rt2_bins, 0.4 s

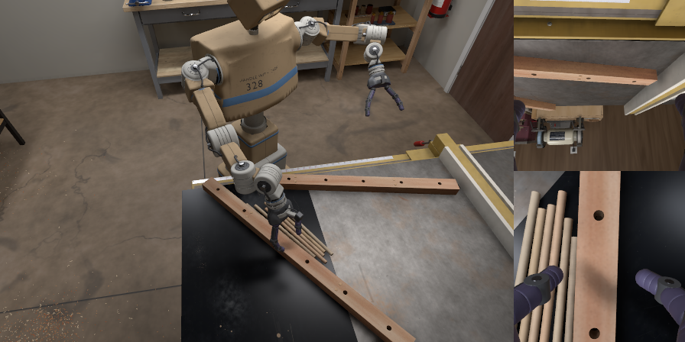R 646 -351 90, 40 5 -91, 13 -99 0, 63, tips 0 -40 146, 0 40 147. L 479 303 167, 69 -32 -64, 42 91 0, 126, tips 0 75 146, 0 -74 147. Base. Camera 990 -732 987, -53 40 -75, 62 79 -2

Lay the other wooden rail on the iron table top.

0 127 129 108 128 128 128 129 128 128 128 128 128 128 128 128 128 128 128 128 0 128 128 128 128 128 128 128 128 128
